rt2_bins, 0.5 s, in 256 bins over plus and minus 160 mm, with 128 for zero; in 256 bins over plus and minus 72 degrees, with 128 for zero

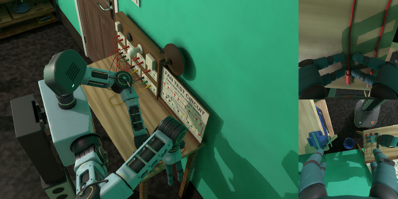R 315 -356 436, 0 0 -100, 0 100 0, 112, tips 19 -66 131, 19 66 131, -19 66 131, -19 -66 131. L 336 -106 -7, 8 2 -100, 25 -97 0, 15, tips 19 16 109, 19 -16 109, -19 -14 107, -19 14 107. Base. Camera 52 -763 1382, 26 58 -77, 92 -39 2

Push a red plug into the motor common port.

0 128 128 128 128 128 128 0 128 128 128 128 128 128 128 128 128 128 128 128 128 128 128 128 128 128 242 128 124 128 128 132 128 128 134 126 128 122 127 128 128 128
